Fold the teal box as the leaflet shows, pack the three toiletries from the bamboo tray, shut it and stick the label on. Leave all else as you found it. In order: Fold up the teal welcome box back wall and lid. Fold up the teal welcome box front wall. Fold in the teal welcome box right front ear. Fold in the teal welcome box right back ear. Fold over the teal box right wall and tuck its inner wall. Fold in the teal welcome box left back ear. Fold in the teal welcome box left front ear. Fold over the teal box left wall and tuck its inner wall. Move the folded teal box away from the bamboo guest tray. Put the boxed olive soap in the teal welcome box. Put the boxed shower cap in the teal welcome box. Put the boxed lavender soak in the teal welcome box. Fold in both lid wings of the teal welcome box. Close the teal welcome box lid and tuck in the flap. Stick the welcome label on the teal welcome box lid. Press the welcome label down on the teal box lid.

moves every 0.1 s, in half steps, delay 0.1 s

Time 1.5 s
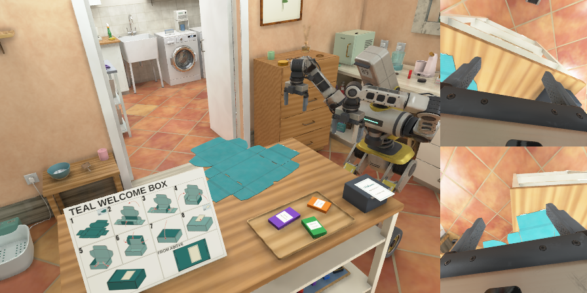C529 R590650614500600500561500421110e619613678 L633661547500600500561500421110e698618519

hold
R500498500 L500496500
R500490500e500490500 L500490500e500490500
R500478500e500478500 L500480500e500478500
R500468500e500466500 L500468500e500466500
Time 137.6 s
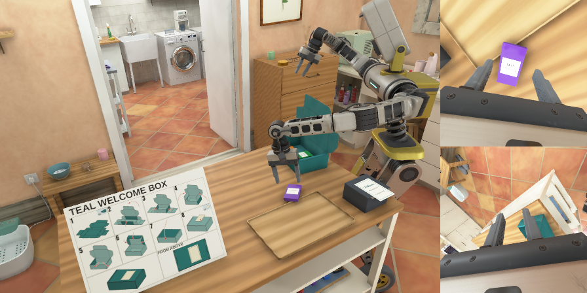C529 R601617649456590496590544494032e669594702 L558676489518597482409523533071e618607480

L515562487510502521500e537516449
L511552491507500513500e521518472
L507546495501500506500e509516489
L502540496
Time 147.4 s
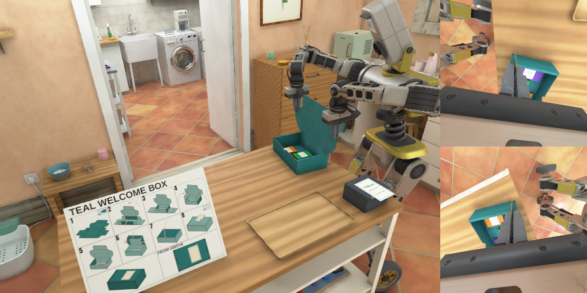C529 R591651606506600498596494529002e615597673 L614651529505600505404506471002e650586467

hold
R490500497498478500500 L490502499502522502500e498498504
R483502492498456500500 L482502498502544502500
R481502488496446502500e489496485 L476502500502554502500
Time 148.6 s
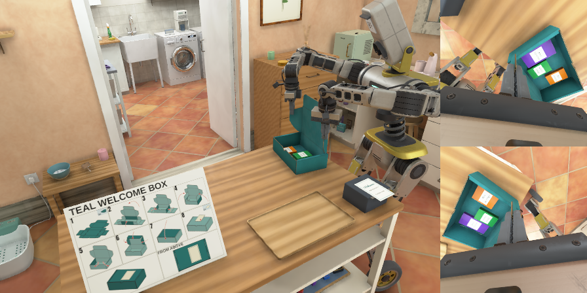C529 R583652598508600501530497595002e608597663 L603652532507600504422503563002e643591472

R490504475499446494500e483504470 L476504516507554495500
R490506473497446490500e481508466 L476506516509552493500
R488508473497448486500e478508456 L476508516509552491500
R486512473498452480500 L474512516513550485500
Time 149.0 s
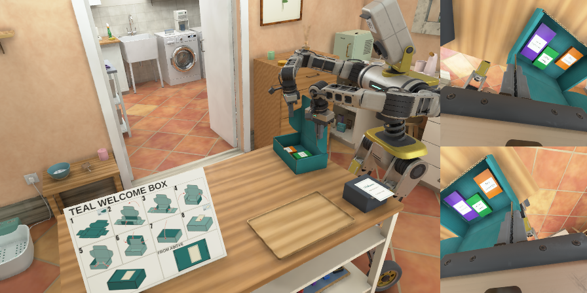C529 R581653593514599503495498600002e604598658 L599653535513599505448503586002e639594476

R484516474500456474500 L471516511516544477500
R476524480503470464500 L467526505517530467500
R469532483508484457500 L466532499518516459500
R473534488510494459500 L470534493516506461500
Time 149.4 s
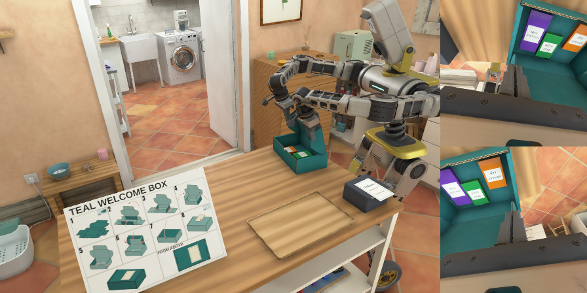C529 R576658588539591512467502594002e597604639 L591657536539591511475499597002e629605489

R479530492511498467500 L478532494511502467500
R484528497511500469500e496524409 L482528494509500471500
R488520497508500479500e501506424 L486522495508500479500
R492508497503500490500 L492510497
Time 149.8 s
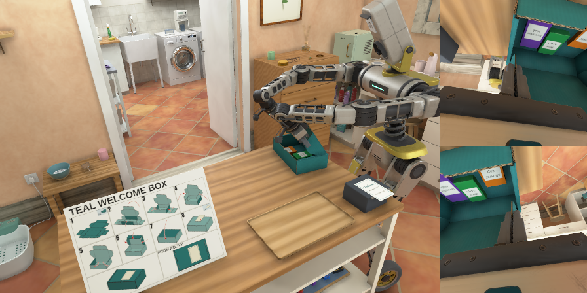C529 R572663586559579518467503594002e596610621 L588663535559579517476497597002e624614505

L498502500500498500500
hold
hold
R500500500500500500528 L498502500
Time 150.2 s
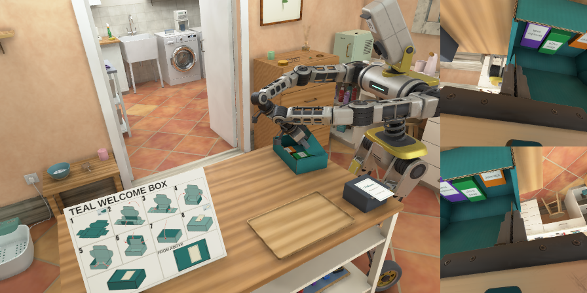C529 R572663586559579518467503594002e596610620 L588663535559579518475497597002e624614505

L498502500500500500500
hold
hold
R479510506497500512500
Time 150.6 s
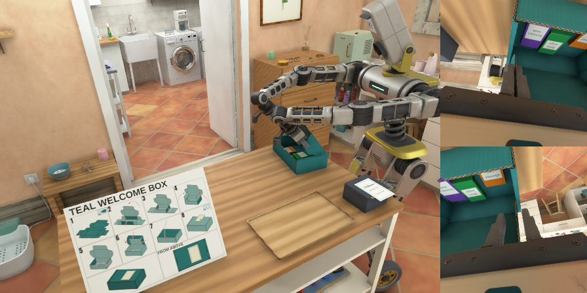C529 R572663586559579518467503594030e596610620 L587663535559579518475497597002e624614506

R442528517489502535500
R430512538488516549500
R446464561492538545500
R472422566495558536500e525438627
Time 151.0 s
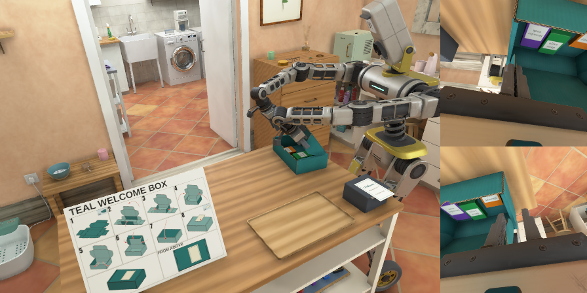C529 R560663594535593507479501598030e597604635 L587663535560578518475497597002e624614506

R489406555495570528500e538436614
R500408540498576524500e540444592
R506418527502578520500e542452572
R511432511505578516500e534458547
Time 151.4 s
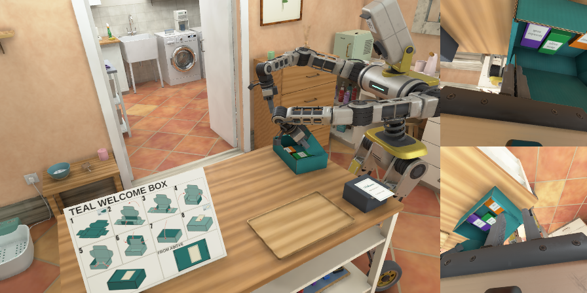C529 R560646603518598493525503597030e603594652 L587663535559579517475497597002e624614506

R519448494509580513500e526462524
R522460480511580509500e516466505
R527468472514580505500e509464489
R530476453512576503500e503462470
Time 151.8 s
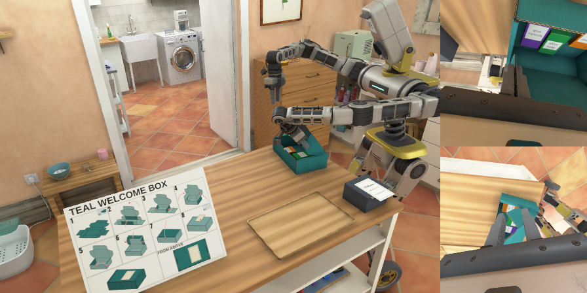C529 R564635600503600494579501561030e609584658 L587663535559579517475497597002e624614506

R537484425512570503500e495462445
R541492401510550503500e489466425
R541502383504524500500e484478412
R524512392e482494414
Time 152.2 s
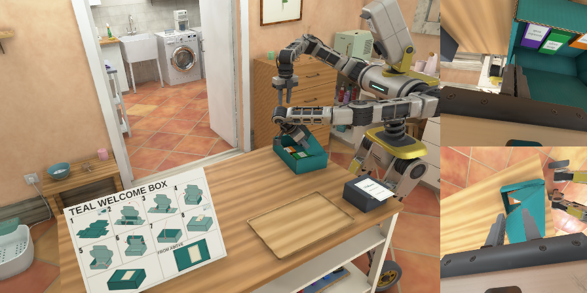C529 R572632584499600500595500530030e608578648 L587663535559579517475497597002e624614506

R501522418e482506428
R491524449
R492518477500500500500
R494512497
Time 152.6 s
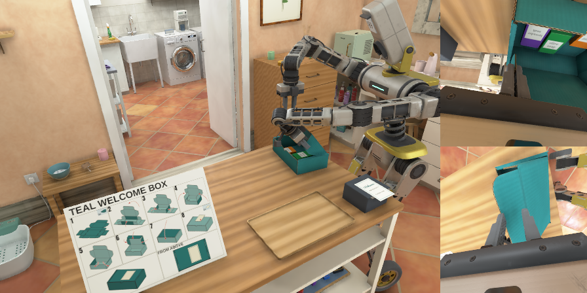C529 R573635568500600500596500528029e605578632 L588664535561577519474497596002e624615507

hold
hold
L500500500500500500500
hold
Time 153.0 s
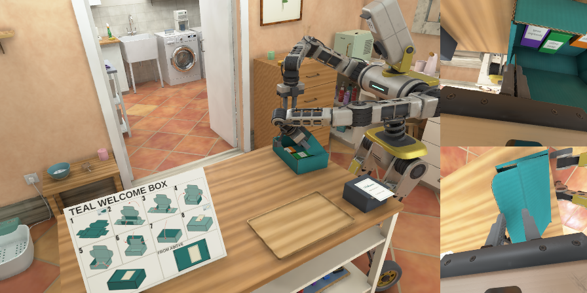C529 R573635568500600500596500528029e605578632 L588664535561577519474497596002e624615507

hold
hold
L500500500500500500500
hold
hold
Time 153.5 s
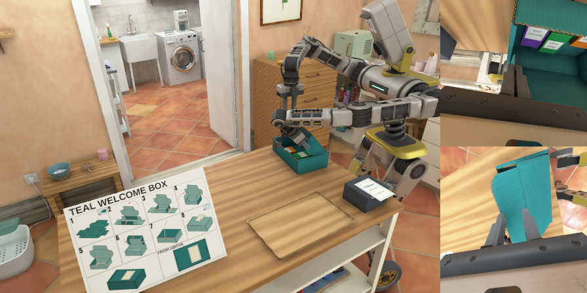C529 R572635568500600500596501528030e605578632 L588664535562576520472497596002e624616507

hold
hold
L500498500500502502540
L500498500500502502540
L498500500500500502540
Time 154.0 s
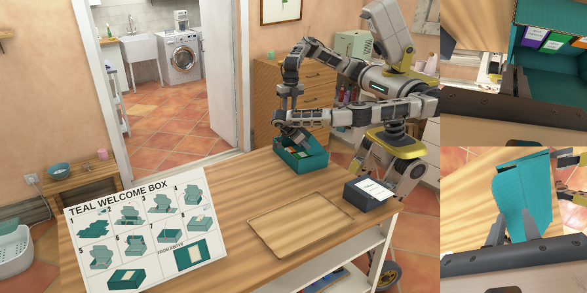C529 R572635568500600500596501528030e605578632 L588664535562576520473497596035e624615507

L498500500500500500540
L498500500500500500540
L498500500500500502516
hold
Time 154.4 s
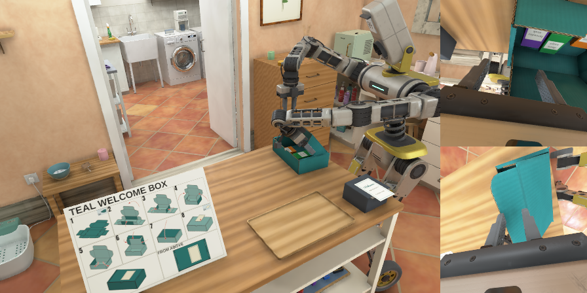C529 R572636568500600500596500528030e605578632 L588664535562576520473497596090e624615507

hold
L485508493495504516500
L458522480489506535500
L454522458486504543500
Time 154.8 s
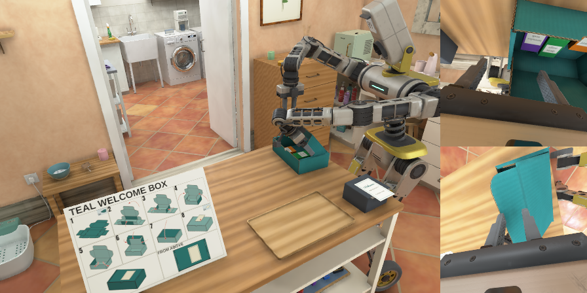C529 R572636568500600500596500528030e605578632 L584666533553584516475497597090e624613504

L472510429489502537500
R492510501 L499494424493498532500
R480520496500500500500 L521478450499496530500
R470530495500500502500 L532468477503494530500
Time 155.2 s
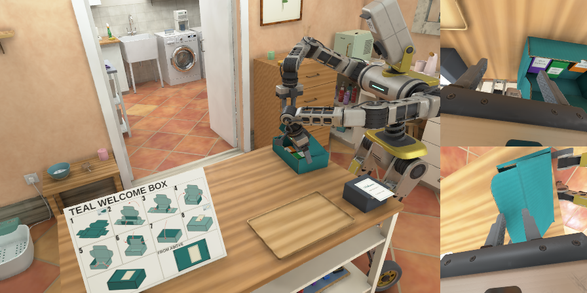C529 R570638567499600500596501528030e604579631 L583666520529595511475496597090e632607484

R468532493500500504500 L537464485503494530500
R466536493500500504500 L547466488503494532500
R463542491497500506500 L563470492505494535500
R459550488497500508500 L575476495505494537500
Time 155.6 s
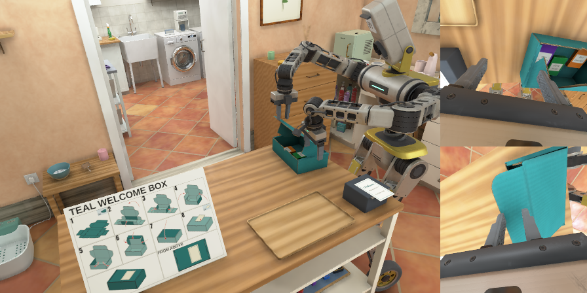C529 R563645566496600499596504528030e602584628 L593659517504599515472487595090e647602464

R457558488497500510500e490526481 L590496506505494531500e591496432
R455568488497500514500e490530481 L602524523506496521500e577506449
R455576488497500514500e489536483 L609546534507498513500e562518463
R457578488497500514500e489540483 L607552540505500509500e547524474
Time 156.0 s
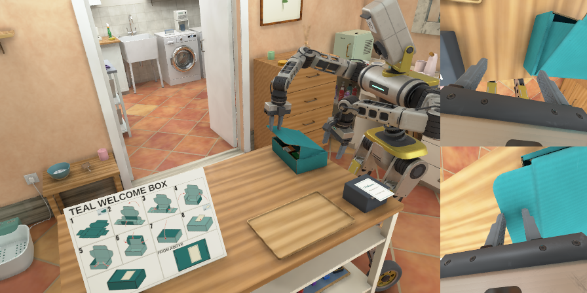C529 R554659563488599497595512528030e599591624 L613662521485597519472478593090e664604452

R469562491497500514500e493530491 L569550560503500506500e492520501
R484544497497500512500e496518500 L514546592503500506500e424516539
R494534499495500508500e497510508 L480542613502500504500
R496532502497500508500 L472542614502498504500
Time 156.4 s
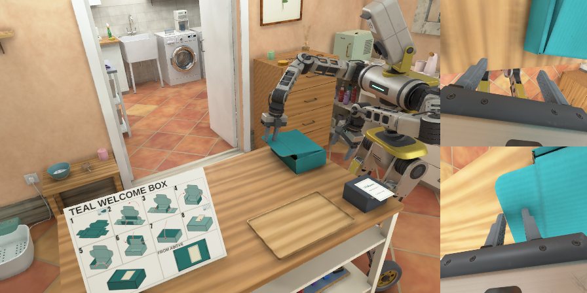C529 R550669562481598495594520528030e598595623 L621671535480596521473475593090e659607455

R500530500497500508500 L472540612501498506500
R504530500497500508500 L470540608501498506500
R508530501497500508500 L469540598
R512528503497500508500 L468540583500500502500
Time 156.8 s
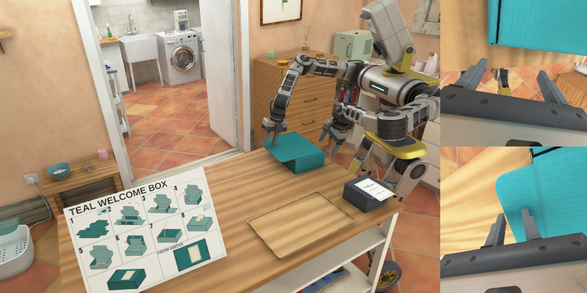C529 R550675562475597492593526527029e598597624 L615680558477595521472473592090e637612474

R516534505499500506500 L464532561500500502500
R522540506500500504500 L460524539
R520536506 L470514517
L487506507
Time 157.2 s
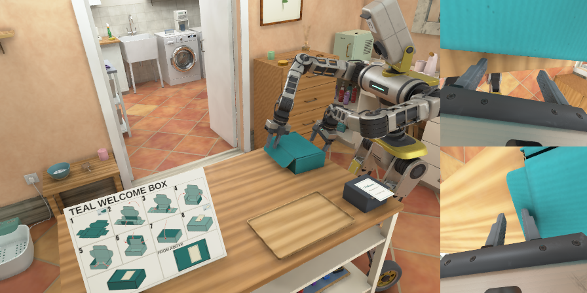C529 R552678562469595491591533526028e598597627 L608686570476595521473473592090e629618489

R496512498 L496502500
R475494492e499506484
R447494483e499516468
R430502480
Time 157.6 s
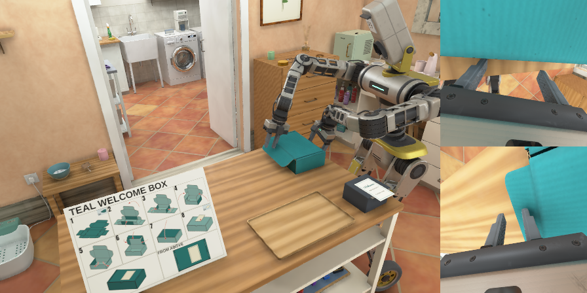C529 R549677561470595491591531527030e598597625 L607686570476595521473473592090e629618489

R445504483
hold
hold
hold
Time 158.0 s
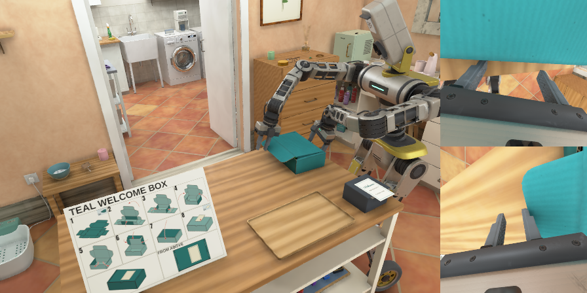C529 R540678559471595491591531527030e597603618 L607686570476595521473473592090e629618489

R498500500
hold
R504506500
R514518503500500498500
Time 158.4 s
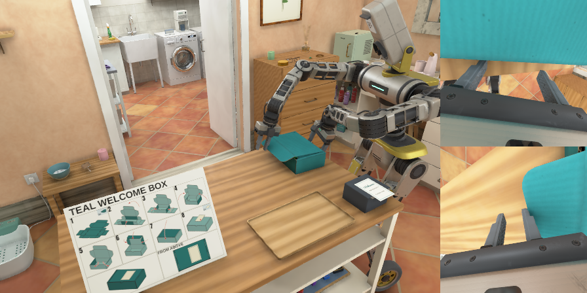C529 R540678559470595491591531527030e597603618 L607686570476595521473473592090e629618489

R527526509503500494500
R541518514503500486500
R553504517506500478500
R557490515509500471500e502488504
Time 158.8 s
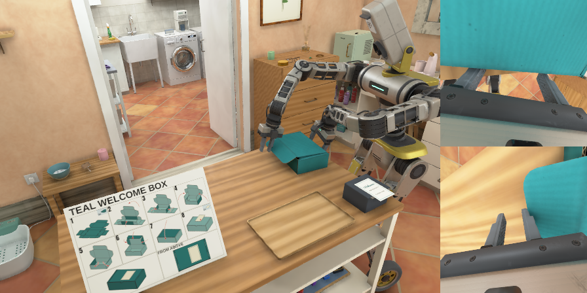C529 R547681561478597494593522527029e597603621 L608686571477595521473473592090e629618489

R559480515511500465500
R557476515511500463500
R559476515511500463500
R559480515511500465500
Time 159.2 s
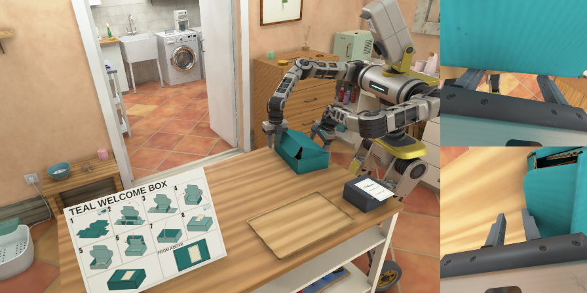C529 R557677564500600500596500528029e597602621 L608686571477595521473473592090e629618489

R551484513509500471500
R529492509
R502494500
R471490491500500502500
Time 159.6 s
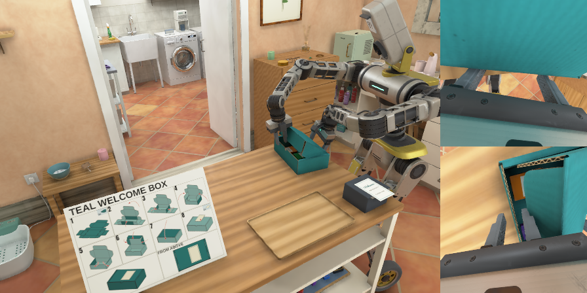C529 R565674566516599505595483528029e597602621 L608686570477595521473473592090e629618489

R447480483497500506500
R440472480497500510500e506500454
R441464483497500512500
R447454485495500516500
